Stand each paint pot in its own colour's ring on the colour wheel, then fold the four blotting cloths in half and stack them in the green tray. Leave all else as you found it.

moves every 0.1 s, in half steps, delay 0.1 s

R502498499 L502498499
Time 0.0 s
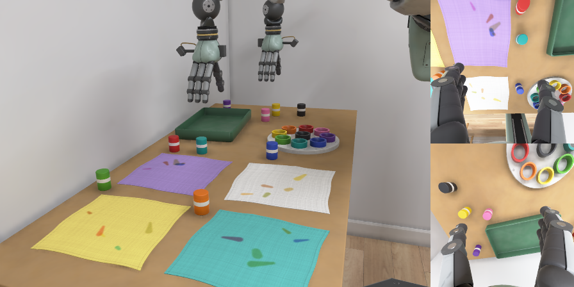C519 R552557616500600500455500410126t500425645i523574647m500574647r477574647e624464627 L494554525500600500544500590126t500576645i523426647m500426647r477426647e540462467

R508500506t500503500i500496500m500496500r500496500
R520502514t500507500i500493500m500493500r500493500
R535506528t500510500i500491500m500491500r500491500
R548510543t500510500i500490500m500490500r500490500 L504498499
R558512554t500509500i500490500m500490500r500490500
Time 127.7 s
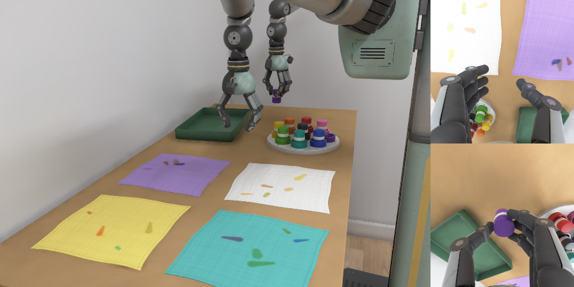C519 R560577624500600500575500434030t500478645i523517645m500526647r477515645e615474662 L514574509500600500407500536051t500535645i523468646m500467646r477467647e504476441

R543498447500466500500e497494497
R537498454497470499500e495496497
R533498461497474499500
R529498467500478500500
R526500472500482500500
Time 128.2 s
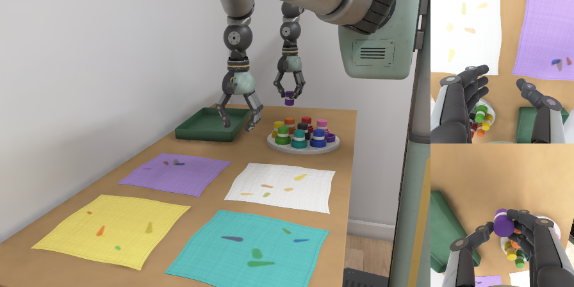C519 R569577613500600500590500457030t500478645i523517645m500526647r477515645e614473661 L514574509500600500407500536051t500535645i523468646m500467646r477467647e504476441

R518498479500486500500
R514498485500490500500
R508498491
hold
hold
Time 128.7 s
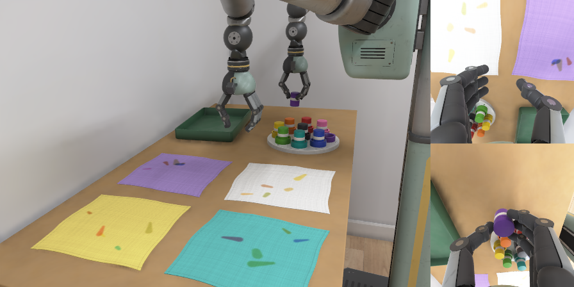C519 R572577609500600500593500464030t500478645i523517645m500526647r477515645e613472661 L514574509500600500407500536051t500535645i523468646m500467646r477467647e504476441

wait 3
R500500500
hold
hold
R502498499
hold
hold
B495505500
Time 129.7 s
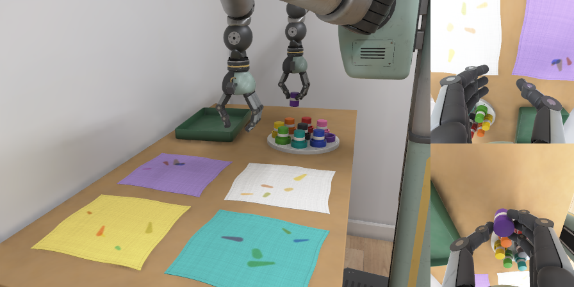C519 R572577610500600500593500464030t500478645i523517645m500526647r477515645e613473661 L514574509500600500407500536051t500535645i523468646m500467646r477467647e504476441

B486514500
B475525500
B467533500
B461539500
B458543500
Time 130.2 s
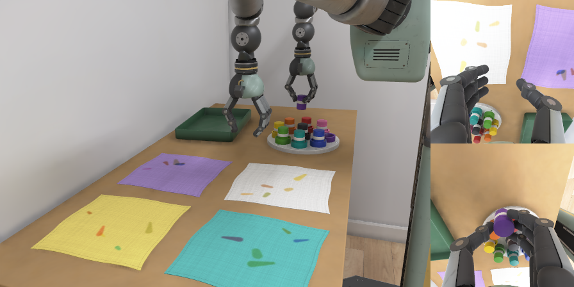C519 R578577591500600500593500464030t500478645i523517645m500526647r477515645e619472642 L520574490500600500407500536051t500535645i523468646m500467646r477467647e510476422

B457543500
B458542500
B463537500
B469531500
B478522500
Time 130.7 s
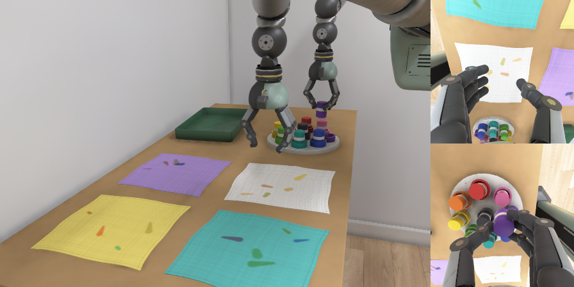C519 R588577562500600500593500464030t500478645i523517645m500526647r477515645e629473614 L530574462500600500407500536051t500535645i523468646m500467646r477467647e520476395

B488512500
hold
hold
hold
hold
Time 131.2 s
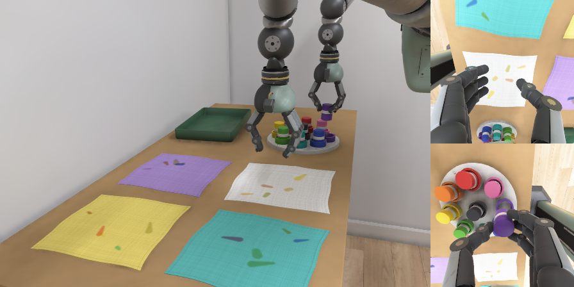C519 R589578560500600500593500464030t500478645i523517645m500526647r477515645e630473610 L531574459500600500407500536051t500535645i523468646m500467646r477467647e521476391

hold
hold
hold
hold
hold
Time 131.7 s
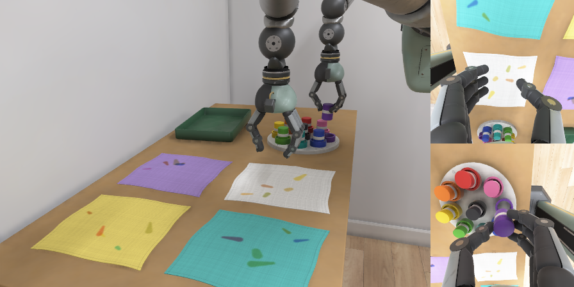C519 R589577559500600500593500464030t500478645i523517645m500526647r477515645e630473610 L531574458500600500407500536051t500535645i523468646m500467646r477467647e521476391

hold
R502510499
R502524499
R500534500e485532505
R500536500e488542508
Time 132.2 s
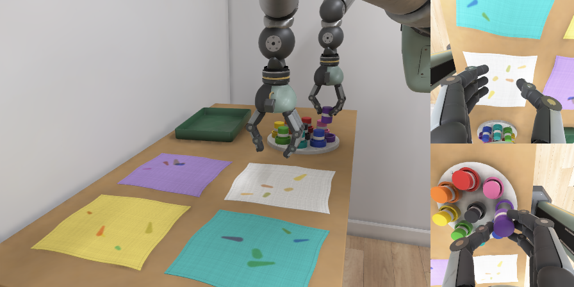C519 R589582559500600500593500464030t500478645i523517645m500526647r477515645e628476611 L531574458500600500407500536051t500535645i523468646m500467646r477467647e521476391

R500534500e489538506
R502528499t500509498m500484495
R504514499
R504504499
hold
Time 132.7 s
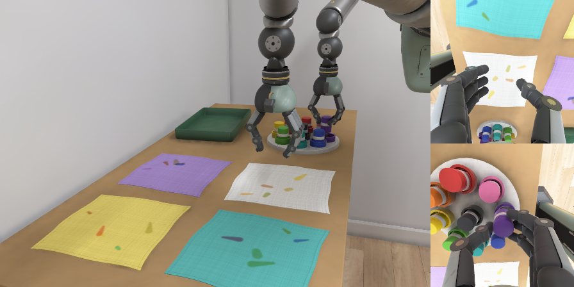C519 R589588559500600500593500464030t500477645i523516645m500525647r477515645e627482612 L531574458500600500407500536051t500535645i523468646m500467646r477467647e521476391

hold
Rt500509497i500499499m500486496
R503500497
R506504494r500501500
R508506491i500499500
R506508494r500500501
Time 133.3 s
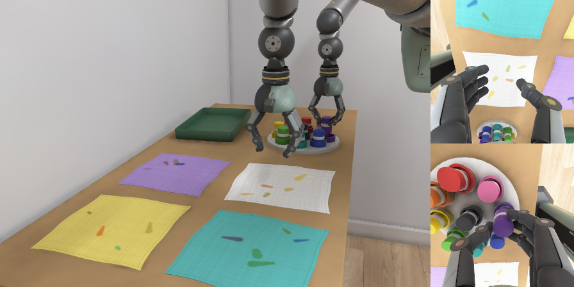C519 R589589559500600500593500464030t500477645i523516645m500525647r477516645e626483611 L531574458500600500407500536051t500535645i523468646m500467646r477467647e521476391

R505508496
R505510496
R503510497
R502510499
R502510499e499516503
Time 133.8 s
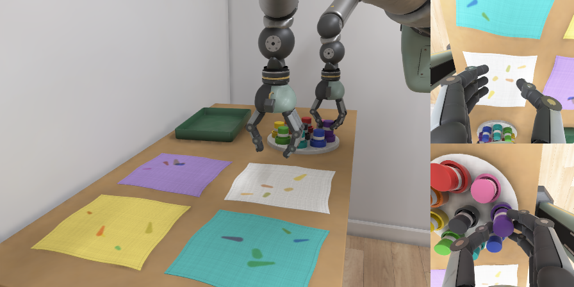C519 R590592558500600500593500464030t500477645i523517645m500525647r477516646e625485611 L531574458500600500407500536051t500535645i523468646m500467646r477467647e521476391

R502510499e501522504
R502510499t500508498m500487497r500501500e498520501
R502510499e498516501
R501508497t500507498i500499500
R502510499
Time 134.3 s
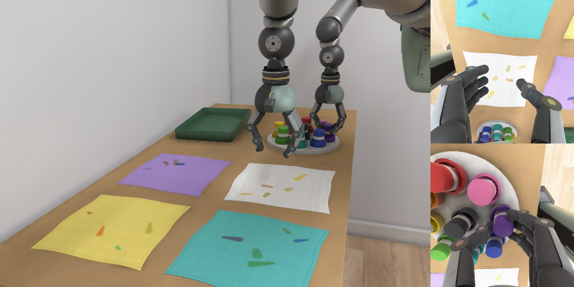C519 R590595558500600500593500464031t500477645i523517645m500525647r477516646e625489612 L531574458500600500407500536051t500535645i523468646m500467646r477467647e521476391

R502506499
R502496499i500500499m500489497
Rm500488497
Ri500501500
hold
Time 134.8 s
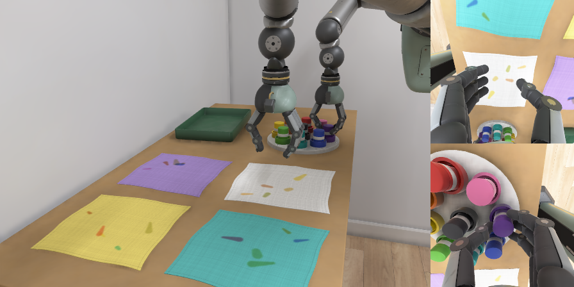C519 R590595558500600500593500464031t500477645i523517645m500525647r477516646e625489612 L531574458500600500407500536051t500535645i523468646m500467646r477467647e521476391

hold
hold
Rt500504499m500493498
R502500499t500501500m500499500
Rt500499500m500501500
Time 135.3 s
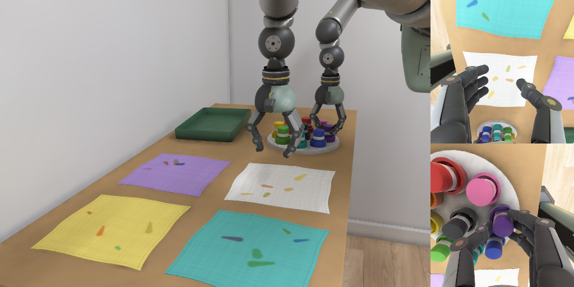C519 R590595558500600500593500464032t500476645i523517645m500526647r477516646e625489612 L531574458500600500407500536051t500535645i523468646m500467646r477467647e521476391

Ri500501500r500501500
Rt500499500i500502500m500501500r500502500
Rt500499500r500503500
Rt500495500i500505500m500504500r500505500
Rt500491499i500510501m500507499r500511500
Ri500511501r500512500
Rm500503499
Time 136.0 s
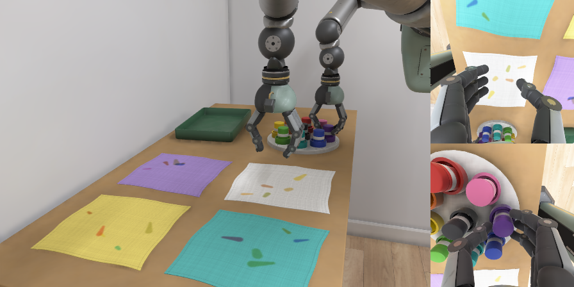C519 R590595558500600500593500464044t500470645i523525646m500531647r477525646e625489612 L531574458500600500407500536051t500535645i523468646m500467646r477467647e521476391

Rt500498500i500505501m500500499r500505501
Rm500499500
hold
hold
R502486499t500501500i500499500m500498500r500499500 L502502499t500497500i500502500m500503500r500502500
R501472497t500503500i500498500m500499500r500498500 L503506501i500501500m500501500
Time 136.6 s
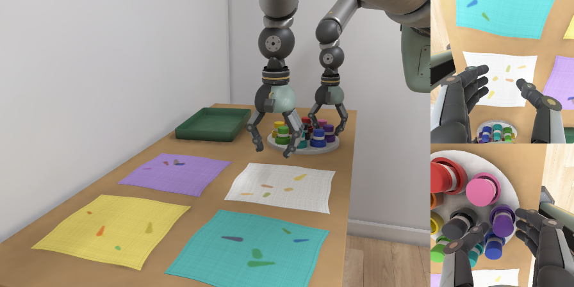C519 R590595558500600500593500464048t500466645i523531647m500532646r477532647e625489612 L531574458500600500407500536051t500535645i523468646m500467646r477467647e521476391

R499454496t500501500i500499500r500499500 L504510501t500499500r500501500
R494444489m500499500 L505512503t500498499i500501500m500501500r500501499
R479444469 L505516503t500493499i500503500m500504500r500504500
R463456447 L505520503t500499500i500500501m500501500r500501500
R450474432e406470454 L503522503
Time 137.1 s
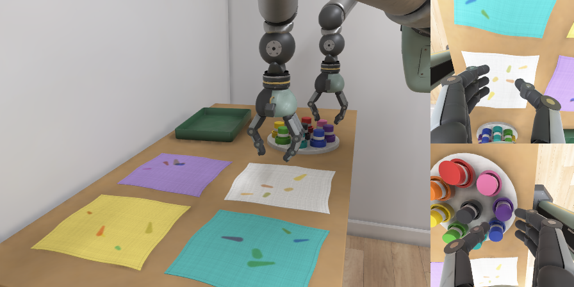C519 R587583553500600500593500464046t500468645i523530647m500531646r477531647e619481609 L532578459500600500407500536043t500530644i523470646m500470646r477471646e519478393

R443490424e400478447 L505522503i500499500
R442498421500498500500e399490439 L505522503r500499500
R444500422e409498438 L504522501500498500500
R447500423e419500436 L504520501
R447498423e427500434 L505522503
